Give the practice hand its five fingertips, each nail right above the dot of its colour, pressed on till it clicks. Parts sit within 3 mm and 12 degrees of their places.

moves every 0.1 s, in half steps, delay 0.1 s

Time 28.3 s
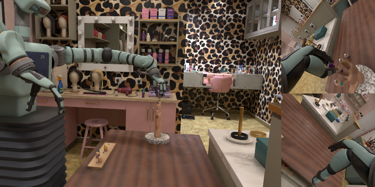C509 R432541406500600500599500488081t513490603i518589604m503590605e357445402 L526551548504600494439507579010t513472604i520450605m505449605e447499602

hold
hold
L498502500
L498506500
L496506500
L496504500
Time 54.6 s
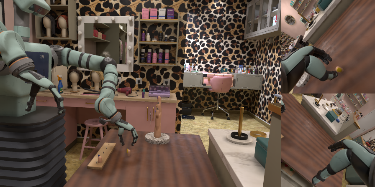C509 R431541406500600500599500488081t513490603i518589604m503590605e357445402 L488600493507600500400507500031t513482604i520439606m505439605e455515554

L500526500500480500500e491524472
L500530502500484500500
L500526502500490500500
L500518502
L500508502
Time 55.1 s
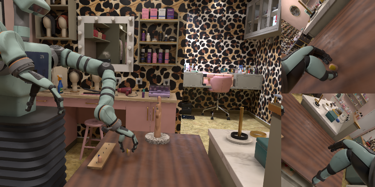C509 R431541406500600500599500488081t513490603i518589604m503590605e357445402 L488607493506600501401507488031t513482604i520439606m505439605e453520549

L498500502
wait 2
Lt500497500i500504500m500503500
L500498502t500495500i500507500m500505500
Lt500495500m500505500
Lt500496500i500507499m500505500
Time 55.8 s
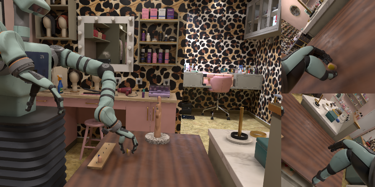C509 R431541406500600500599500488081t513490603i518589604m503590605e357445402 L488608493507600501401507488024t513479604i520444606m505442605e453522549

Lt500496500i500507499m500505500
Lt500496500i500506500m500505500
Lt500496500i500505500m500506500
Lt500501500m500506500
Lt500501500i500500499m500506500
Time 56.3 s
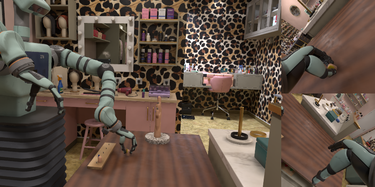C509 R431541406500600500599500488081t513490603i518589604m503590605e357445402 L488608493507600501401507488012t513475605i520451606m505450606e453522549

Lt500494499i499503499m500502499
L498494502t501487497i499504499m500502498
L498470502t501490497m500500498
L502442506500504498500m500502498
L510422518500510500500t501492498i499506498m499504498e517438534
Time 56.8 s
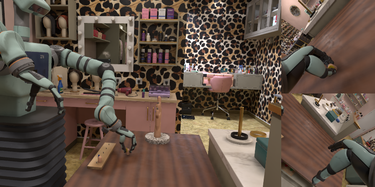C509 R431541406500600500599500488081t513490603i518589604m503590605e357445402 L488606493507600501401507488011t513474604i520452606m506450606e454520550

L521412532500514500500t501490498m499505498e515426552
L531412545500516500500t501489497i499507497e511428562
L537418553500520502500t501487496i499507497m500505498e505436568
L539424557500522502500t501487496i498508497e497442574
L543424559500522500500i498506498m500506498e491448572
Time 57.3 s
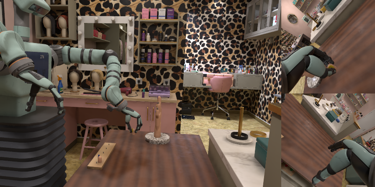C509 R431541406500600500599500488081t513490603i518589604m503590605e357445402 L497582503507600500400507505009t513473604i520453605m505450605e457498569

L543428561500522500500m500506497e485450570
L543430563500524500500e481454566
L545432565500524500500e477458564
L547434565500522500500e477464554
L547436565498522502500e477464542
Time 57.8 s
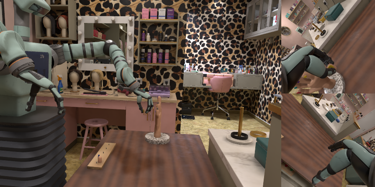C509 R431541406500600500599500488081t513490603i518589604m503590605e357445402 L508565518507600499403507525009t513473604i520453605m505451605e453488584

L547436565500520500500e479468534
L547442567500518500500e483486532
L545452563500516500500e487496526
L533478547
L519502530500504500500
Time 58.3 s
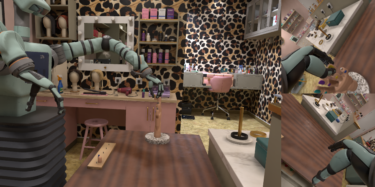C509 R431541406500600500599500488081t513490603i518589604m503590605e357445402 L522549536506600497409507542009t513473604i520453605m505451605e447481595

L508508514
L502500504502500498500
hold
hold
Li499508497m500505498
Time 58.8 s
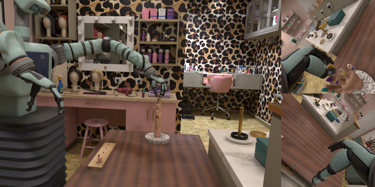C509 R432541406500600500599500488081t513490603i518589604m503590605e357445402 L525550540507600497410507543009t513473604i520453605m505451605e448483596

hold
L496498500
hold
hold
L496510502500508500500
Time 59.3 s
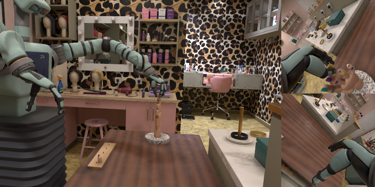C509 R432541406500600500599500488081t513490603i518589604m503590605e357445402 L525550539507600497410507543009t513473604i521454605m506450605e448483596

L494522502500512500500
L494518500500508500500
L496510500
L498508500
L498506500
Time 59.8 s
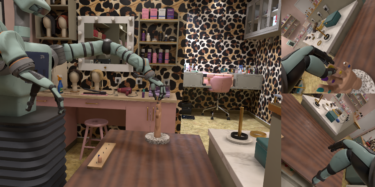C509 R432541406500600500599500488081t513490603i518589604m503590605e357445402 L524555540506600497413507548009t513473604i521454605m506450605e448487596

hold
hold
hold
L498506502498500504500t503480493i497510496m499508497
L498510502496500506500t504475490i496513494m499511495
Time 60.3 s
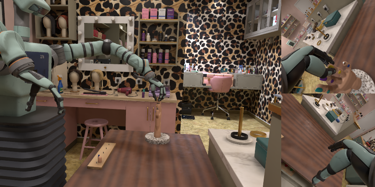C509 R431541406500600500599500488081t513490603i518589604m503590605e357445402 L524555539506600497413507548009t513473604i521454605m506450605e448487596

L498514502t504475489
L498518502t504475489i496514493m500512494
L498520502500500502500
hold
L498504504
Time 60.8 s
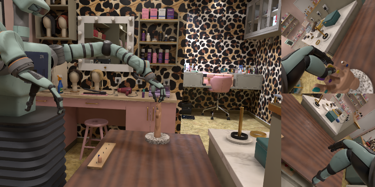C509 R431541406500600500599500488081t513490603i518589604m503590605e357445402 L524557539504600495413506548008t512472604i517453605m506450605e449489596

L498494504
L500494506
hold
hold
hold
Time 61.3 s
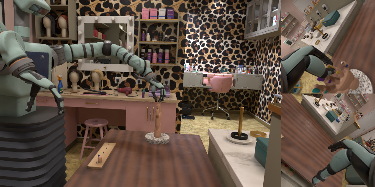C509 R432541406500600500599500488081t513490603i518589604m503590605e357445402 L524557539503600495413505548008t512473604i516454605m507451605e449489596

Lt503480492i501512495m498509496
L498498504t501493498i501504499m499503499
Lt500501500i499499500m500500499
L498498504m501500500
Lt500502500i499498500m501499500
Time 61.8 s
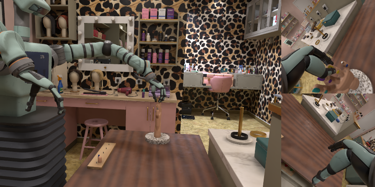C509 R431541406500600500599500488081t513490603i518589604m503590605e357445402 L524557539503600495413505548012t512474604i517452605m506448605e449489596

Lt500502500i499498500m500499500
Lt500505500i499494500m500495500
Lt500508500i501488500m500492500
Lt500506500i502488500m500493500
Li502493500m499496500
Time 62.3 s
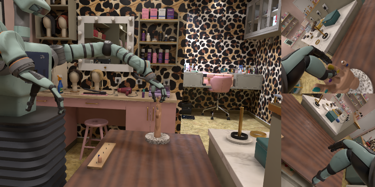C509 R432541406500600500599500488081t513490603i518589604m503590605e357445402 L525557540503600495413505548028t512481604i517442605m507440606e449489596

Lt501501500
L496492500i501500500
L496466498i502500500
L492446492
L467464467
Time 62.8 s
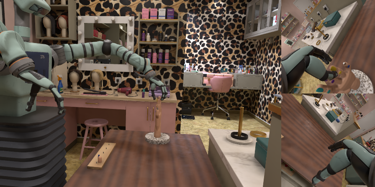C509 R432541406500600500599500488081t513490603i518589604m503590605e357445402 L524552539503600495413505548031t513482604i519439605m506439606e448487597

L443492439e498464484
L431512427
L430524423500500500500
L430532423
L431536427500498500500
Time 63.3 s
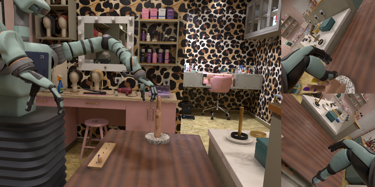C509 R431541406500600500599500488081t513490603i518589604m503590605e357445402 L508554522504600496413506548031t513482604i520439605m506439606e448480592

L433536427
L433536427500500498500
L433538429
L433538427
L433538427500498500500e519534432
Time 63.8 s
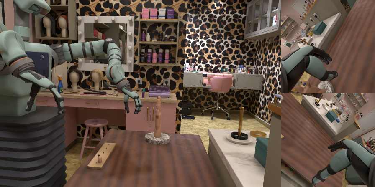C509 R431541406500600500599500488081t513490603i518589604m503590605e357445402 L488566499505600496412506548031t513482604i520439605m506439606e455489578

L435540429e515532428
L435542431
L435544431500500498500
L437548433
L439552437
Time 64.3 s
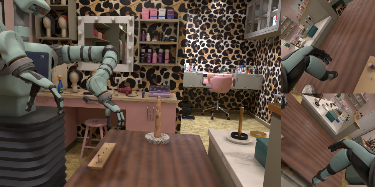C509 R431541406500600500599500488081t513490603i518589604m503590605e357445402 L471578481506600497412507547031t513482604i520439605m506439606e457497561

L443558441e489552428
L451562449
L467554469
L484544488
L494524498
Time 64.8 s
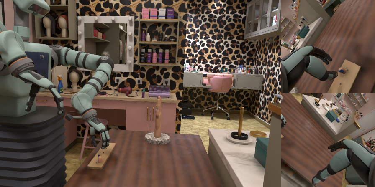C509 R431541406500600500599500488081t513490603i518589604m503590605e357445403 L459594468506600497412507547031t513482604i520439605m506439606e454512543

hold
hold
hold
hold
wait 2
L500496504
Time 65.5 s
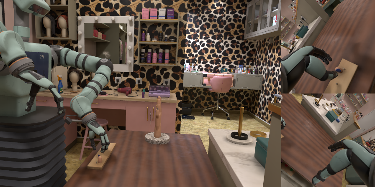C509 R431541406500600500599500488081t513490603i518589604m503590605e357445403 L459596468506600497412507547031t513482604i520439605m506439606e453515543

hold
hold
hold
L500520502
L502542500
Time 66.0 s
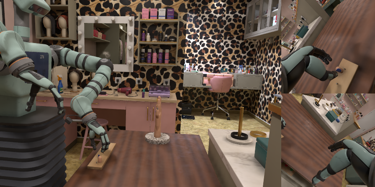C509 R431541406500600500599500488081t513490603i518589604m503590605e357445403 L459598468506600497412507547031t513482604i520439605m506439606e453517543

L500542500500502498500e490528490
L500530502
L498514502500500500500
hold
hold
